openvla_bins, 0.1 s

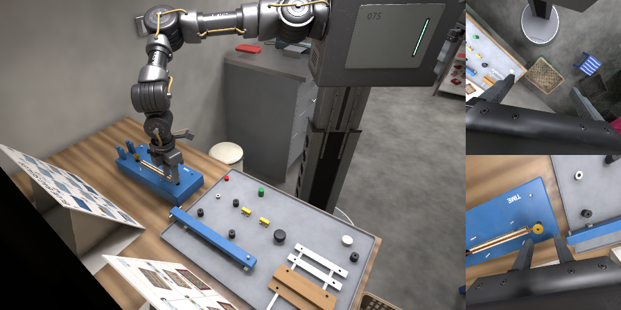R -203 70 873, 2 77 63, 71 43 -55, 40. L 541 -200 614, 2 77 64, 100 1 -5, 110. Camera 714, -2 -77 -64

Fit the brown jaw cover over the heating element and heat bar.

143 137 118 126 112 116 94 128 128 128 128 128 128 255
